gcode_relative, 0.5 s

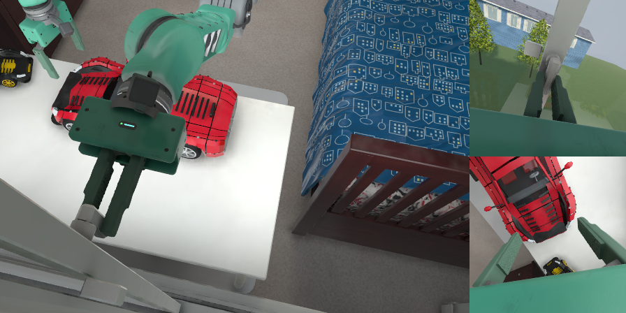R 467 -30 233, 7 11 -99, 98 17 9, 104. L 787 513 632, 94 34 0, 34 -94 6, 14. Camera 791 664 985, -39 -21 -90, -53 85 3

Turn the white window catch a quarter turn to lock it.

T1 G91 G1 X0.1 Y-0.7 Z0.0
T2 G91 G1 X0.4 Y-0.5 Z0.1 A0.0 B0.0 C0.0 S35.1
